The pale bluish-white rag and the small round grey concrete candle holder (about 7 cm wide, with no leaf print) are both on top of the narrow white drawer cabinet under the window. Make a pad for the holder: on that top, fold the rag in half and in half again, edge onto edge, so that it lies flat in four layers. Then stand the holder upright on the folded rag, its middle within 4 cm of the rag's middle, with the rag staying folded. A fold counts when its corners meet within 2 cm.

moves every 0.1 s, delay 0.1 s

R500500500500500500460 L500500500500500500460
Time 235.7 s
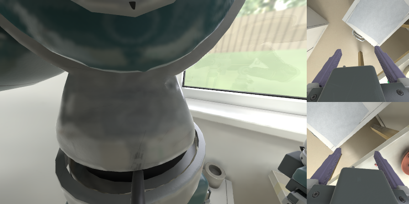C520 R559568271500600500597500524080e598513233 L498553262500600500597500524080e444498249 E486520

R497499498499497499460 L494502502502502500460
R492497494498493498460 L485506505504505500460
R487494490497488498500e497497514 L474511509507507499500
R484493487496484497460e497494520 L466514512508509499500
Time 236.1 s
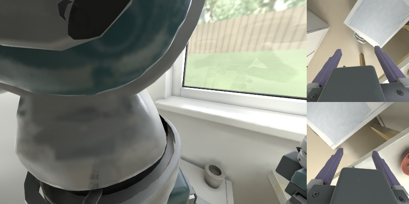C520 R557568270502600498595499531066e597514234 L494554263501600504598499520076e441498248 E486520

R482492485495482496460e493495524 L464514513510511499460
R481492484494481496466e488499524 L468512513511512499460
R481492484494482496500e485501524 L477509511512513499465
R482492484494482496500e482504522 L487505510513514499500
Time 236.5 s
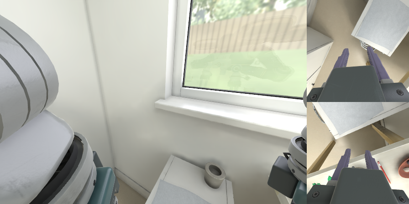C520 R550564264509599493584497554030e595512243 L481560269504598518600495504040e427499241 E486520

R483493485495483496500e480505520 L496501508513514499500
R483493486495483497500e481501521 L502498507513514499500
R484493487495484497500e481494524 L507497505513514499500
R484492488495484497500e480491526 L510495505513515498500
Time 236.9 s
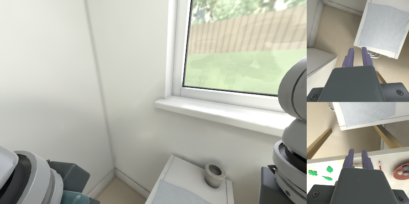C520 R542561258516598489568497573019e587513252 L479560272511593535598495483018e420499236 E486520

R485493488495485497500e478490525 L512494504513515498500
R485494488495485497500e477491523 L512494504513514499500
R488494489496487497500e479493518 L511495502511512499500
R491495492497490498500e483495512 L508496502508509499500
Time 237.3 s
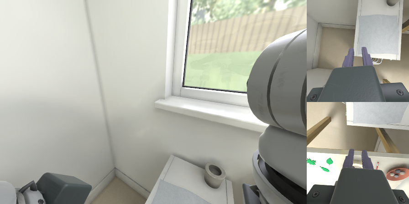C520 R536558253524596487550499586019e578510262 L484558273521585548593498462018e418499234 E486520

R494497495498494499500e490497507 L505498501505505499500
hold
hold
L500500500500500500500
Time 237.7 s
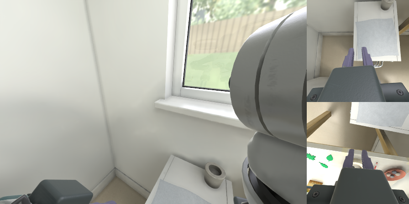C520 R534557251526596487544500590019e573508265 L486557274525582552590500456018e417500232 E486520

R500502500 L500501500
R500506500e500506500 L500506500e500505500
R500512500e500512500 L500512500e500512500
R500518500e500518500 L500518500e500518500
R500522500e500521499 L500522500e500521499
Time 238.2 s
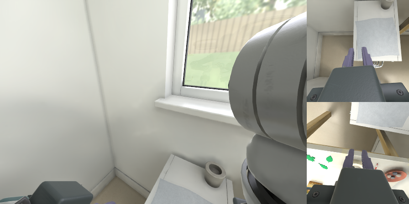C520 R534558251526596487544500590019e573509265 L486557274525582552590500456018e417501232 E486520

R500526500e501523499 L500526500e500524499
R500526500e501523499 L500526500e500524499
R500523500e500522500 L500522500e500522499
R500521500e500521500 L500521500e500521500
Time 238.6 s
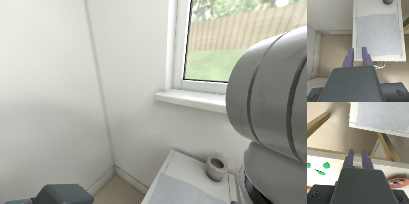C520 R534559251526596487544500590019e573509265 L486559274525582552590500456018e417501232 E486520

R500520500e500521500 L500520499e500520500
R500520500e500521500 L500521500e500520500
R500520500e500520500 L500520500e500520500
R500520500e500520501 L500520500e500520500
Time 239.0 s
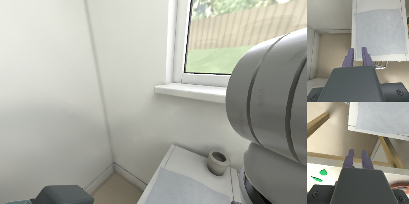C520 R534559251526596487544500590019e573509265 L486559274525582552590500456018e417501232 E486520

R500520500e500520501 L500520500e500521500
R500521500e500522500 L500521500e500521500
R500521500e500522500 L500521500e500521500
R500521500e500521500 L500520500e500521500
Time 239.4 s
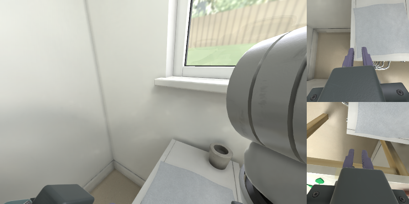C520 R534559251526596487544500590019e573509265 L486559274525582552590500456018e417501232 E486520

R500521500e500521500 L500521500e500521500
R500521500e500521500 L500521500e500521500
R500521500e500521500 L500522500e500521500
R500520500e500521500 L500520500e500521500
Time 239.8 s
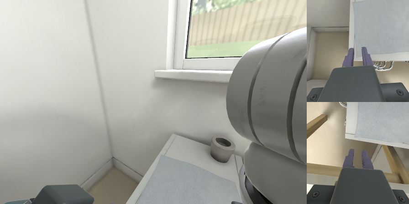C520 R534559251526596487544500590019e573509265 L486559274525582552590500456018e417501232 E486520

R500517500e500520501 L500517500e499519500
R500513500e499518502 L500513500e499516501
R500508500e499511502 L500508500
hold
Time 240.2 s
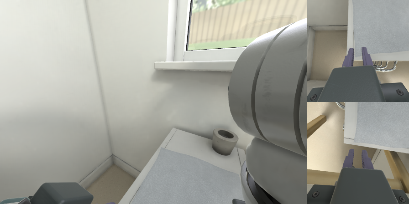C520 R534558251526596487544500590019e573508265 L486557274525582551590500456018e417500232 E486520

hold
R500500500
hold
L500500500
E493510
E478535
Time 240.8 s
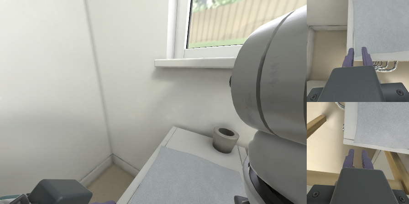C520 R534557251526596487544500590019e573508265 L486557274525582552590500456018e417500232 E486520

E457566
E442591
E438596
E450579
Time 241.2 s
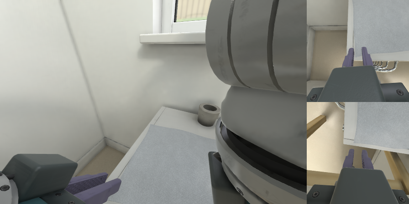C532 R531552257528596491531500595019e567503276 L479552273518582555595500469018e417495222 E478532

hold
hold
hold
hold
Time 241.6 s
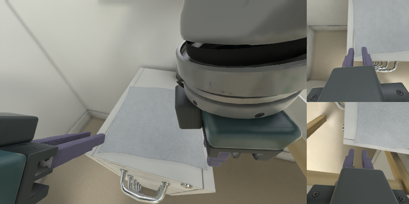C547 R525546264529596495515500599019e558497290 L472546271509582557599500485018e419489211 E468547

hold
hold
hold
R500513499e501498501 L500513501
R500525499e501496502 L500525501
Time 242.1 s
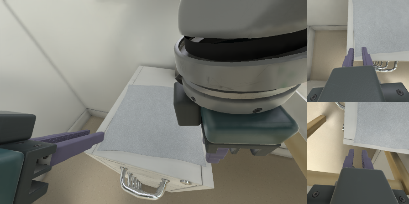C547 R525547264529596496514500599019e558497290 L472546271508582557599500486018e419489211 E468548

R500530499e500497502 L500530501
R500526499e499498501 L500527501
R499520499e498499500 L500521500
R499514500e499499500 L500515500
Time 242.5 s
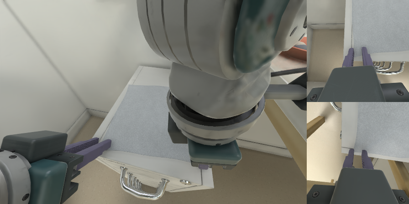C547 R525558264529595496514500599019e557496290 L472558272508582557599500486018e421494210 E468548

R500508500e499500500
hold
L499507498
hold
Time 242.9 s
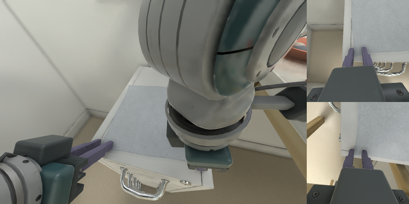C547 R525560264529595496514500599018e557496291 L472559272509581558599500485018e422496209 E468548

R500505500500500501491 L499506498498500501491
R500504501500500501491 L500506498498500501491
R500504503500500500491 L502505498498500500491
R500503503 L503504498
R501503502500500500494 L504503498499500500500
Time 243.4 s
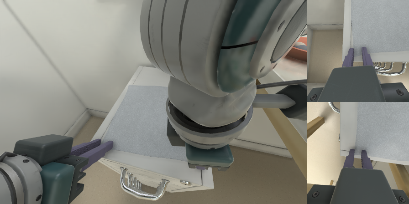C547 R525560264529596496514500599012e557496291 L472559272508581558599500485018e422496209 E468548

R501503500500500501495 L502503498499500500494
hold
hold
hold
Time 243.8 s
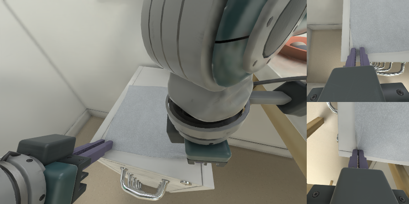C547 R525560265529596496514500599002e558495291 L473559272509582557599500485007e422496210 E468548

L500503498499499500495
R502500500 L500501499
R502490505496500500500 L500491503498500501500
R503476510492500501500 L501478509497500501500
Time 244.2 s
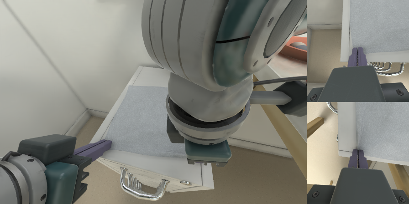C547 R525560265528596496514500599002e558495291 L473559272509582557599500486001e422496210 E468548

R503462517488500501500 L503463518497500501500
R503455522486500502500 L503456522497500500500
R504453524485500502500 L503454524496500500500e503469527
R504456523485500502500e513473506 L503458523496500501500e505470526
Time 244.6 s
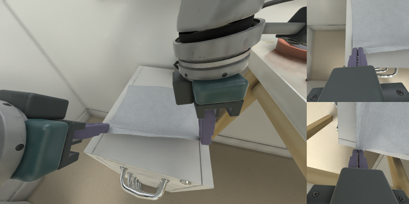C547 R526546271526595481514515598002e564486294 L474546278508584554599500485001e422489217 E468548

R503464519487500501500e507475505 L503466520497500501500e506476521
R502475516490500501500 L502477515
R503495512494500500500 L501496512500500500500
R503514511497500500500 L501514511503500500500
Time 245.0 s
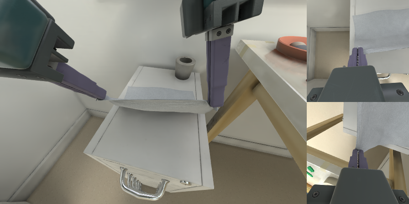C547 R527531280524590464514533593002e568477296 L475531286507586550599500486001e424479226 E468548

R503525513497500500500 L502525513505500499500
R503527517497500500500 L503527517506500499500
R503524523498500500500 L503524522507500499500
R503520525499500500500 L503520525509500499500
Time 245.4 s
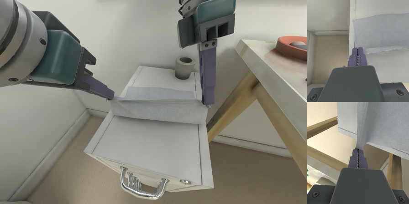C548 R528539285523588459514538591002e568480296 L476539292508584554599500485001e427484226 E468548

R503515523499500500500 L503515523508500499500
R503512518 L502511518506500499500
R502507510500499500500 L501506510
L500502503502500500500
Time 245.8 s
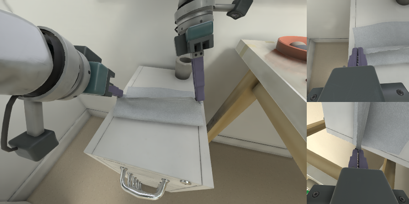C547 R529545294523587457514541590002e564482296 L477546301509578562599500485001e431490227 E468548

R500500500
hold
hold
R501501514 L500501510501500500500
